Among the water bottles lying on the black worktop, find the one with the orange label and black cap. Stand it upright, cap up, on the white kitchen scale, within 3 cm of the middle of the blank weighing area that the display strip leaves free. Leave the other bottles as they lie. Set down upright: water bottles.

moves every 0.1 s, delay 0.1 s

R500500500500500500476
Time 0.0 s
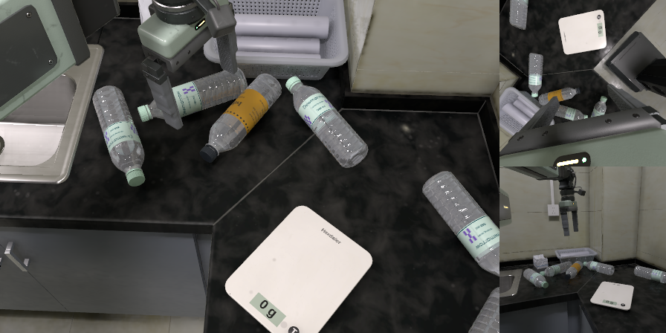C556 R491629367508600501440506420110e470562347

R501500502501502500500
R502500506502506500500
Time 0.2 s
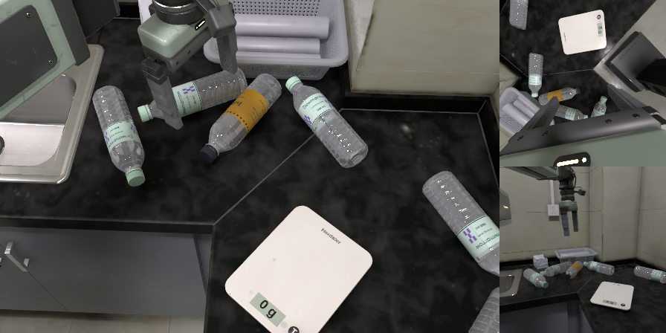C556 R491629367508600501440506420110e470562347

R503500510503511499500
R504499514504515499500
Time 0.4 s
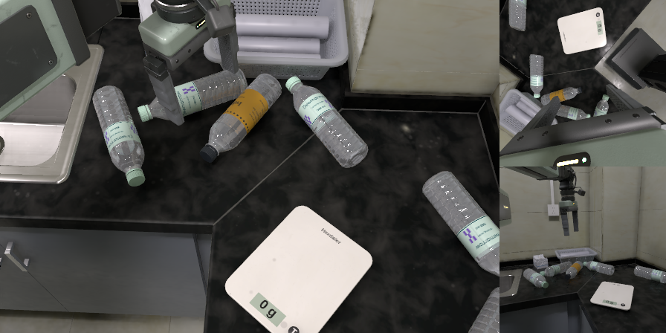C556 R491629369508600502435507424090e470562347

R505499516505518499500
R505499517505519499500
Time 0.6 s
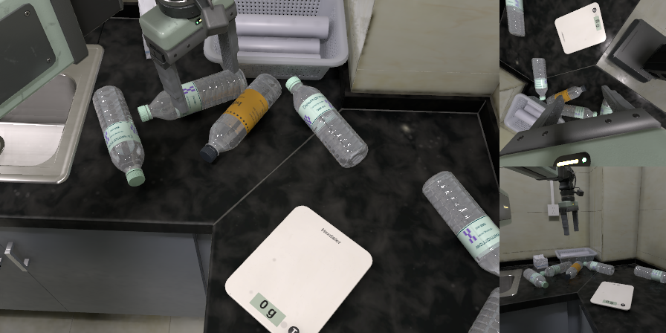C556 R492629372509599504427510433086e470562348

R505499517505519499500
R505499517506518500500
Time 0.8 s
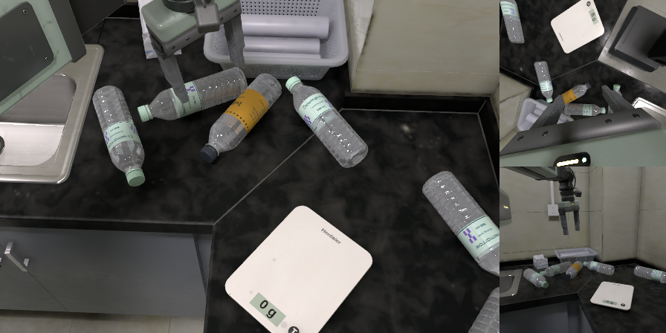C556 R493629376511599507418512444086e471562350

R505499517506518500500
R505499517506518500500
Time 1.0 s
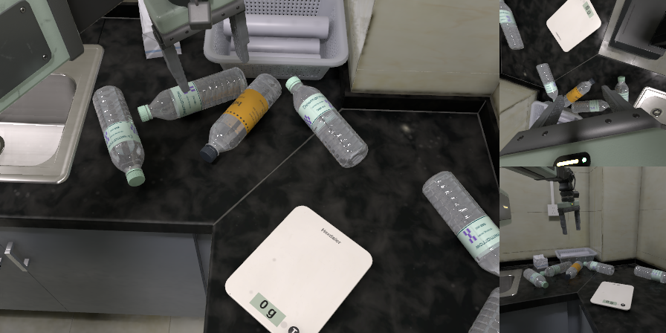C556 R494629379512599509411514456086e471562352

R505498517506519500500
R504498517506518501500
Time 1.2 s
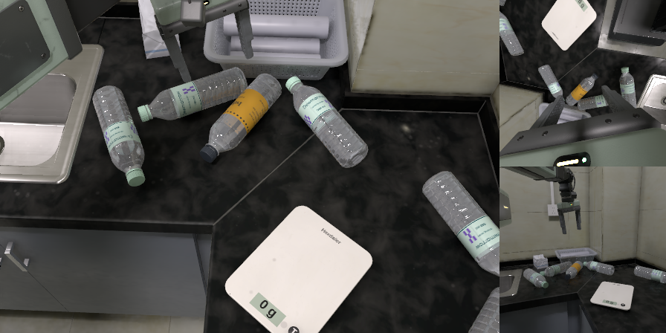C556 R495628383513598512406516469086e471562354

R504498517506518501500
R504498518507518501500
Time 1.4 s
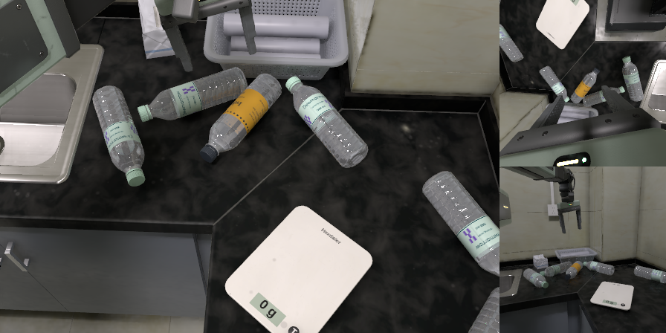C556 R496628386514598514403516483086e472562356

R504498517507518502500
R504498517507518502500
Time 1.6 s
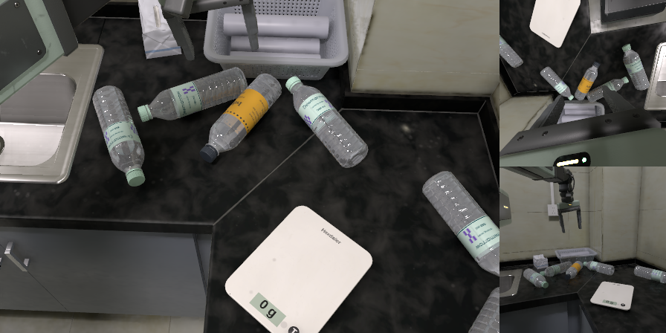C556 R497627390515597517401516497086e472562358

R504498517507518502500
R504498517507518502500
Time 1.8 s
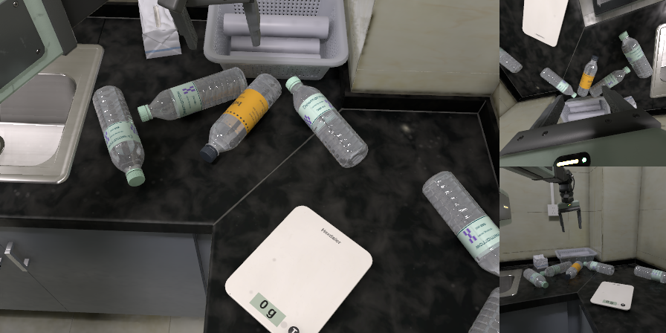C556 R498627394516597519402514511086e472562360

R504498517507518503500
R504497517507517503500
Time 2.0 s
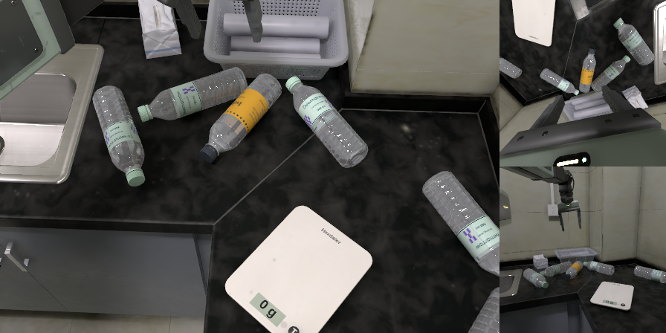C556 R499627397517596522404511525086e472562362

R503497518507517503500
R503497517507517503500
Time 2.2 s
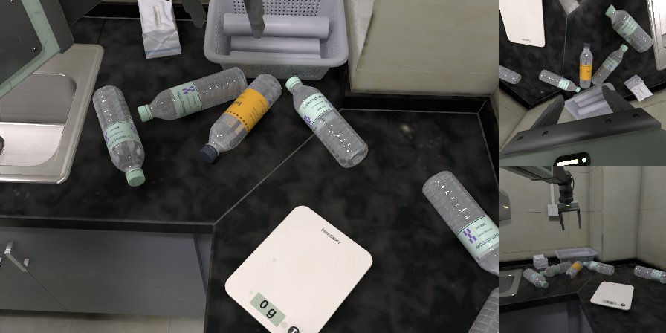C556 R499626401518595524407508537086e473562364

R503498515506515503500
R502498511505512502500
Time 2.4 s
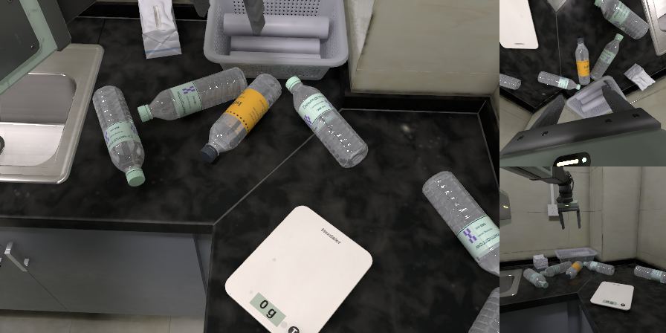C556 R500626405518595526413503549086e473562366

R501499507503507501500
R500499503502503500500
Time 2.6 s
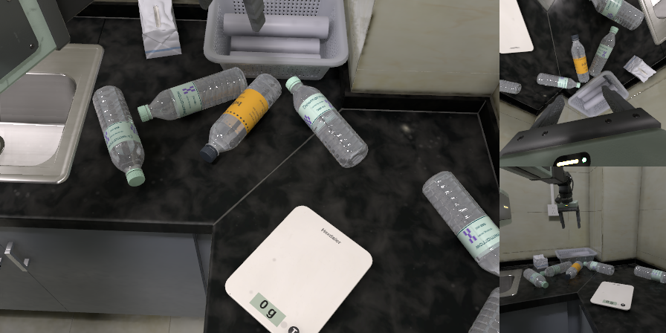C556 R500625407519594528417501555086e473562367

hold
hold
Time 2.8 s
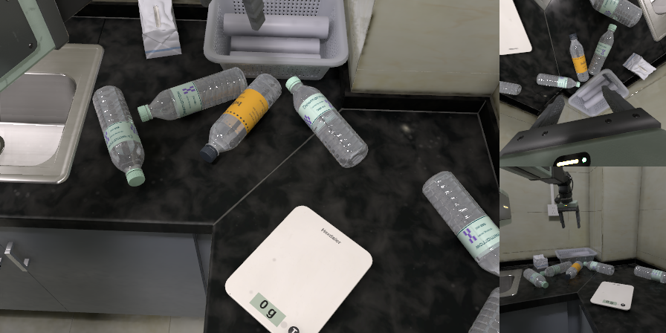C556 R500625407519594528417500557086e473562367

hold
R500503500e501503500
R500508500e501508500
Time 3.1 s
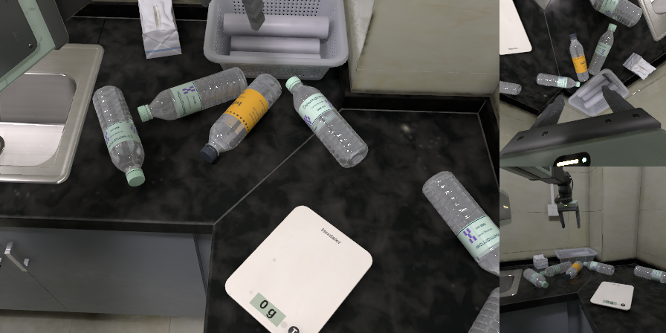C556 R500625407520594528417500556086e473562367

R500514500e501514500
R500519500e501519501
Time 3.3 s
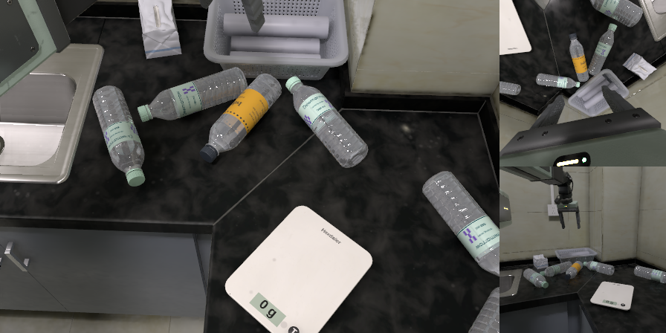C556 R500627407520594528417500556086e473564367

R500524500e502522502
R500528500e503523503
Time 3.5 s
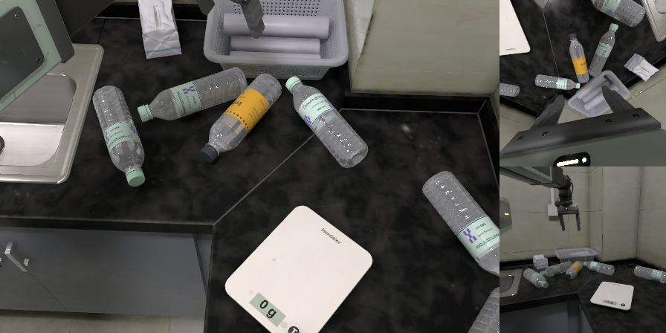C556 R500629407520594528417500556086e473567367

R500530500e504523504
R500528500e502523502
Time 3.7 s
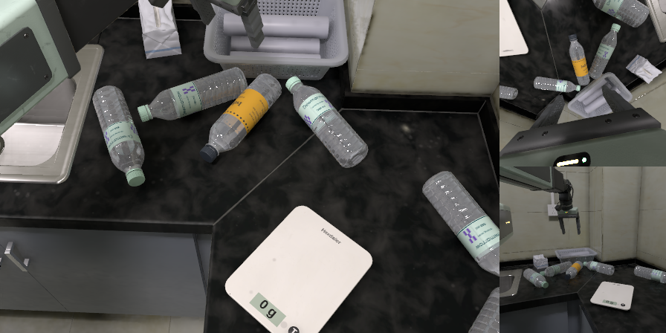C556 R500636407519594528417500556086e473572368

R500528500e501523501
R500528500e501523501
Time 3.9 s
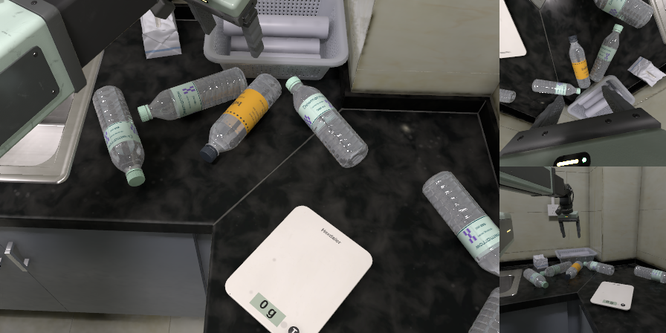C556 R500641407519594527417500556086e474577368

R500529500e502523502
R500529500e501523501
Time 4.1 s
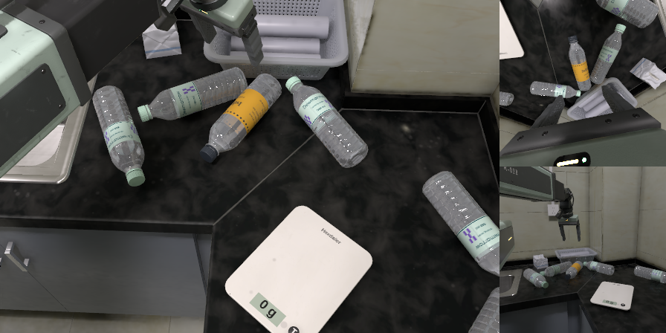C556 R500646407519594527417500556086e474582368

R500528500e501523501
R500528500e501523500
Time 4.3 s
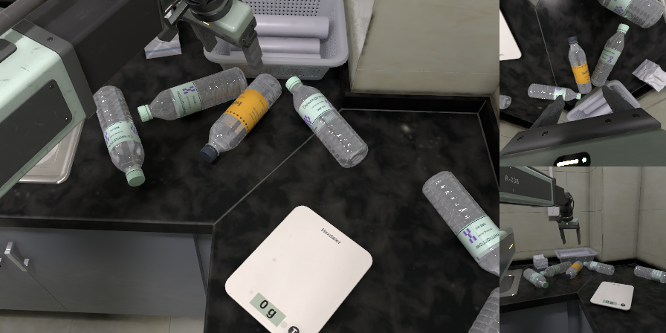C556 R500651407518595527417500556086e474587368

R500529500e501523501
R500528500e501523501
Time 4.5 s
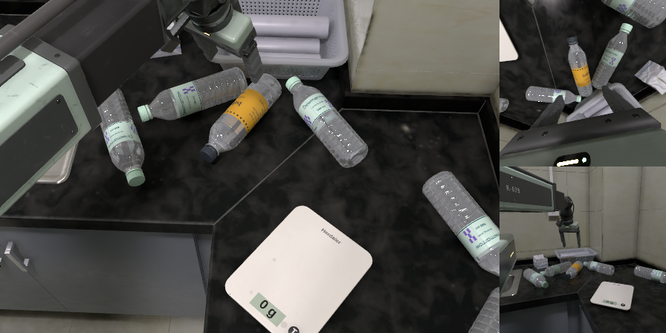C556 R500656407519594527417500556086e474592368

R500528500e501523500
R500528500e501523500
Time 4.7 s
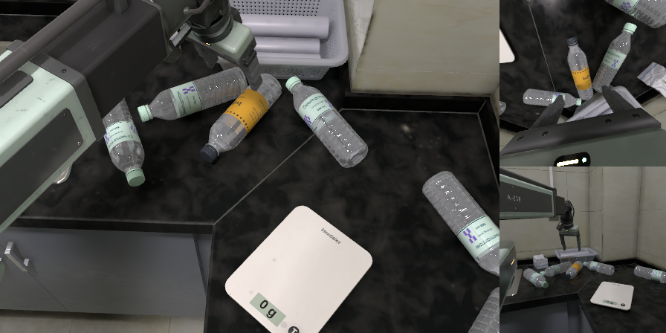C556 R500661407519594527417500556086e474597368

R500528500e501523501
R500528500e501523501
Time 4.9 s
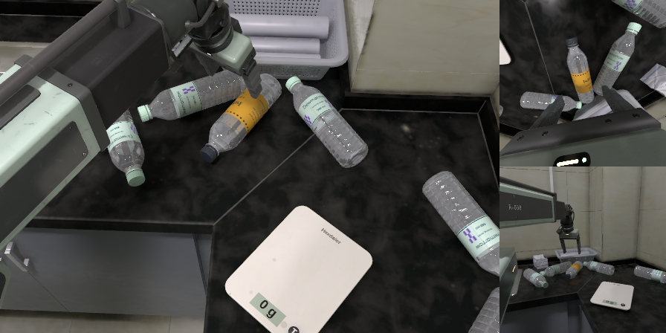C556 R500666407519594527417500556086e474602368

R500528500e501523500
R500525500e500523499
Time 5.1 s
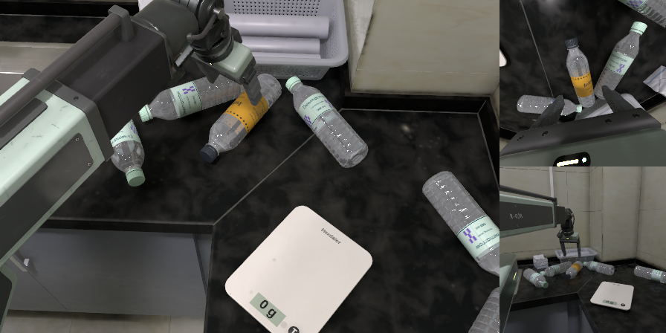C556 R500671407519594527417500556086e474607368

R500521500e498522497
R500514499e499515498
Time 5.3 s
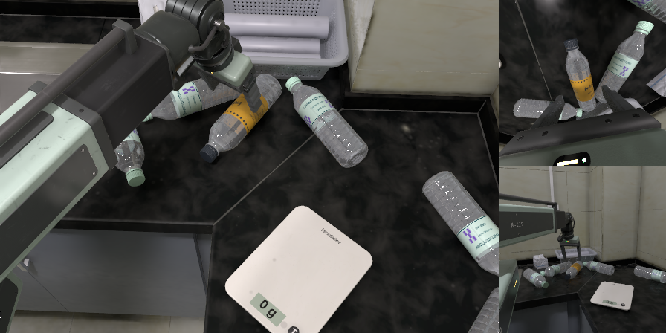C556 R500676407519594527417500556086e473612368

R500506500500500500500
hold
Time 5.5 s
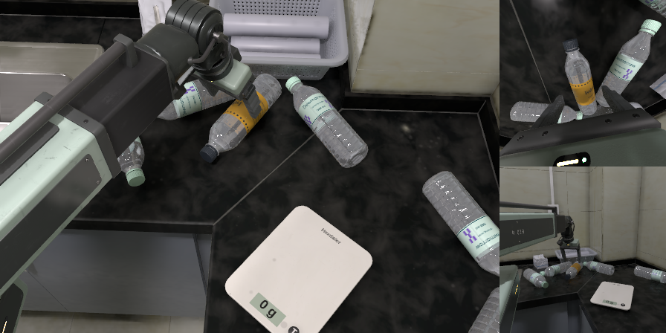C556 R500679407520594528417500556086e473616367

hold
hold
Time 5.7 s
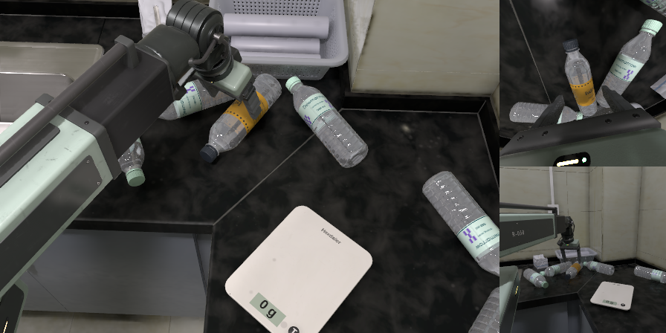C556 R500679407519594528417500556086e473616367

hold
R500503500e500504499
R500510500e500510499
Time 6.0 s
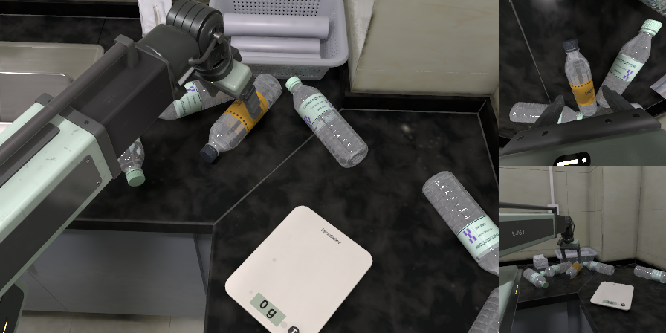C556 R500679407519594528417500556086e473616367

R500518500e500518500
R500525500e502522502
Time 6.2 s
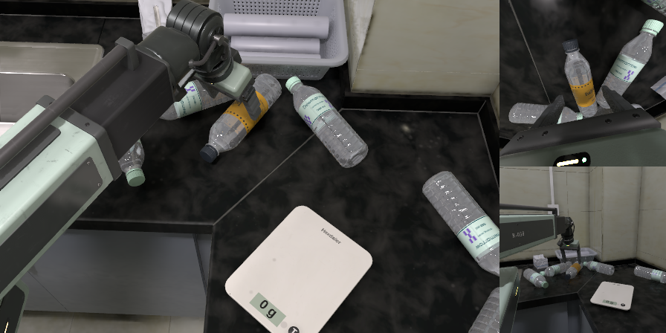C556 R500680407519594528417500556086e473618367

R500530500e503523503
R500529500e502523503
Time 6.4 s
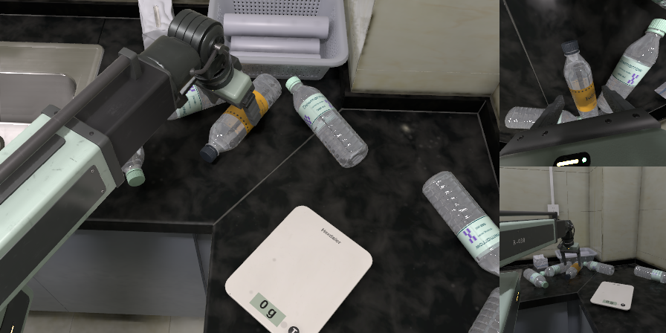C556 R500686407519594528417500556086e473623368

R500528500e501523501
R500526499e500523499
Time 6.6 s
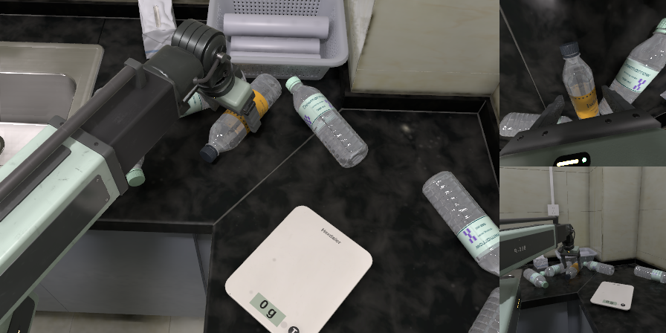C556 R500691407518595527417500556086e474628368

R500522500e498523497
R500513500e498515497
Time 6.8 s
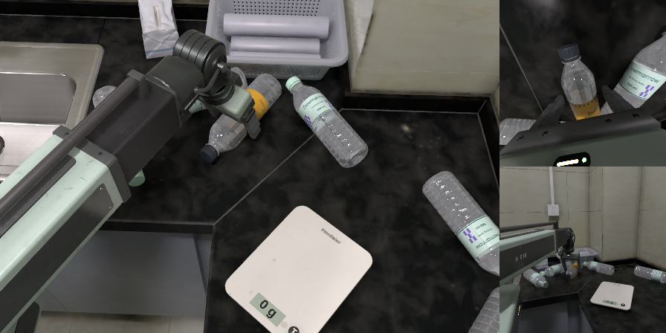C556 R500696407519594527417500556086e474633368

hold
hold
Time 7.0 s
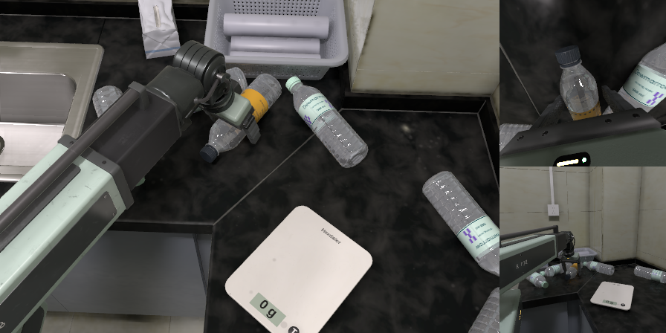C556 R500700407519594528417500556086e473637367

hold
hold
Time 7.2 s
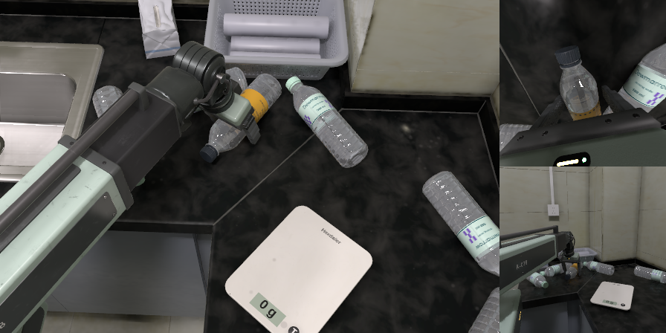C556 R500699407519594528417500556086e473636367

R500500500500500500460
R500500500500500500460
R500500500500500500460
hold
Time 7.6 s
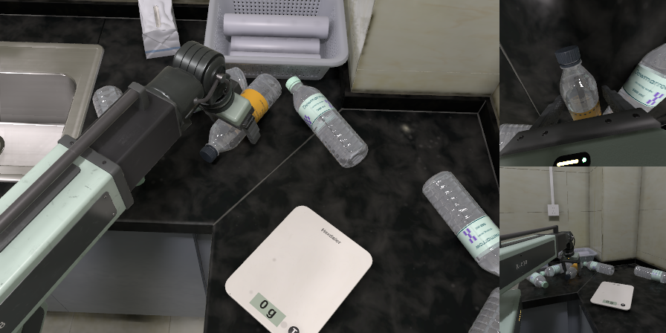C556 R500699407519594528417500556086e473636367

R500500500500500500460
R500500500500500500490
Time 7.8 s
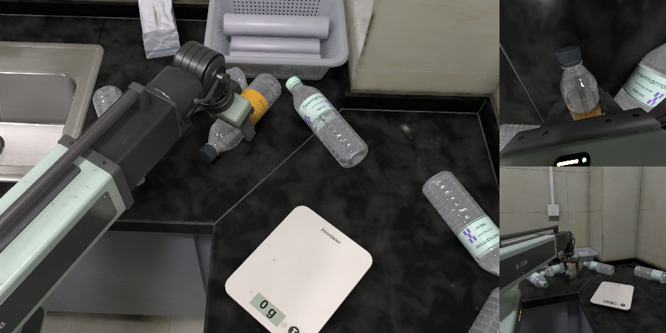C556 R500699407519594528417500556060e473636367

R500500500500500500490
R500500500500500500490
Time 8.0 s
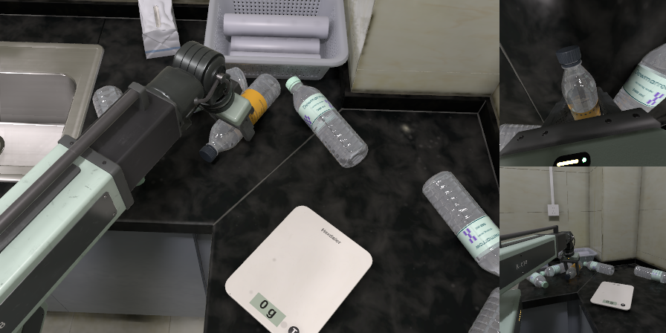C556 R500699407519594528417500556058e473636367

R500500500500500500490
hold
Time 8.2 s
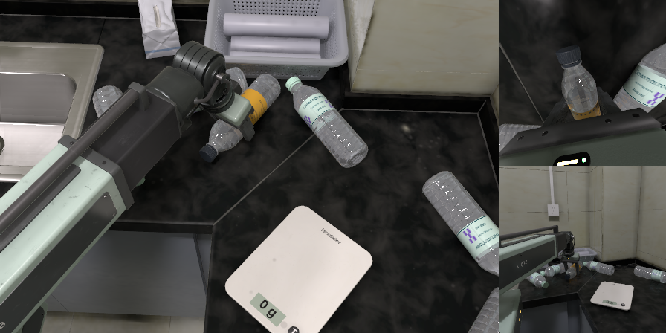C556 R500699407519594528417500556058e473636367

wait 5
R500499500
R500494500e500494500
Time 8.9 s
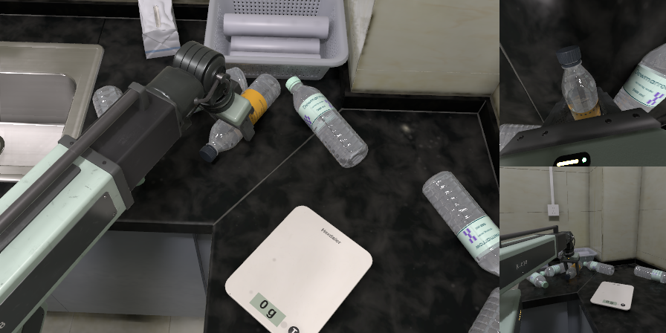C556 R500699407519594528417500556058e473636367

R500486500e500487500
R500482500e500483499
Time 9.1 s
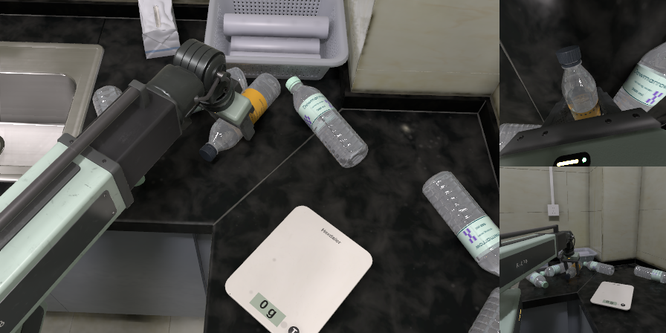C556 R500698407519594527417500556058e473636367

R499483500e498486497
Re499494498
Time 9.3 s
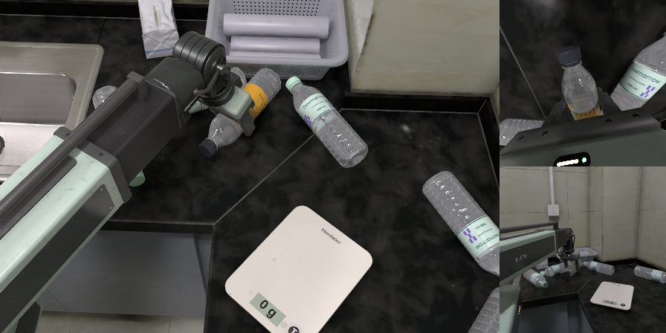C556 R500695407519594527417500556058e473632368

hold
R500500499501500499500
